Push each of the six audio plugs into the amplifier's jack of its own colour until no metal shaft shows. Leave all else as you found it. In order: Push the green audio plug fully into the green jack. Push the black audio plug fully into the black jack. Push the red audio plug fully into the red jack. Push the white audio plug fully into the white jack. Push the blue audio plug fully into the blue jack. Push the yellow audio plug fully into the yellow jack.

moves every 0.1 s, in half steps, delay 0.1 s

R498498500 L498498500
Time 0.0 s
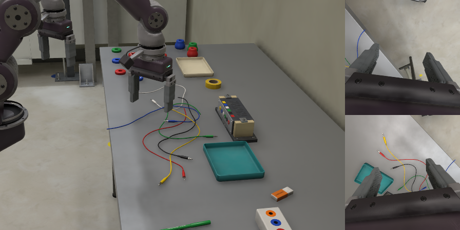C527 R490635521499600500414499550094e438535506 L415633589499600500413499550094e361542562

R503504507
R512512519
R532526540501508496500
R556542562503522488460
R567552576504538480460
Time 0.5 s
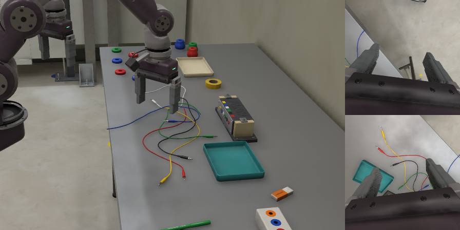C527 R497641529502600500418502557082e445540511 L415633589499600500413499550094e361542563

R572554581508552475460
R574554584513560470482
R572552581517562469500
R572552581519560469500
R574554584521558470500
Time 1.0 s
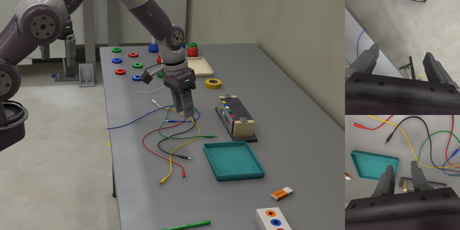C527 R518656551527596502460509591036e456555525 L415633589499600500413499550094e361542562

R567564576523550472500
R556578563521540478500
R536572541514524485500
R518556522508510492500
R506528510
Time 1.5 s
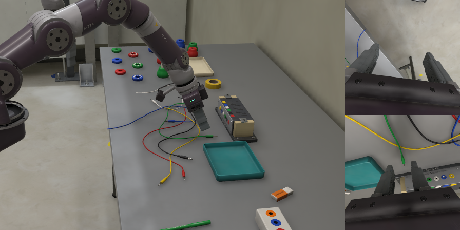C527 R531675566542591503491500600036e463575536 L416633589499600500413499550094e361541562

hold
R498498500
hold
hold
hold
L496498499
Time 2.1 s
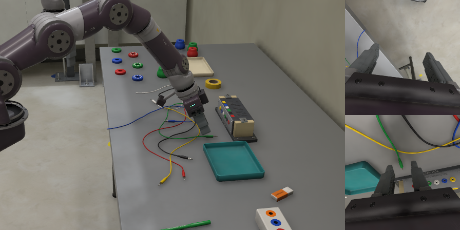C527 R531677566543590504491500600036e464576536 L416633589499600500413499550094e361542562

R497494497
hold
hold
R498498500500500500482
R500500500
R502502498
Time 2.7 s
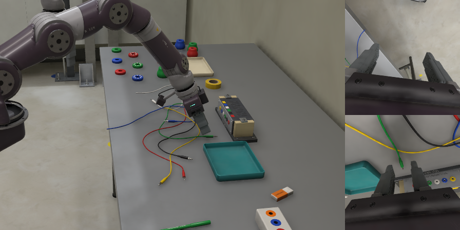C527 R531676566542590504491500600020e464576536 L415633589499600500413499550094e361541562

R505504497
R505504497
R505504497
R505504497
R505504497498498502500
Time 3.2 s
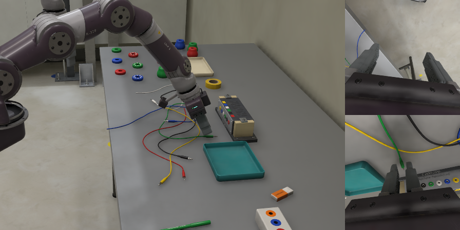C527 R533678565542590504491500600018e465579536 L415633589499600500413499550094e361541562

R504506499
R500508500500500500500
R498508500
R497508497
R497508497
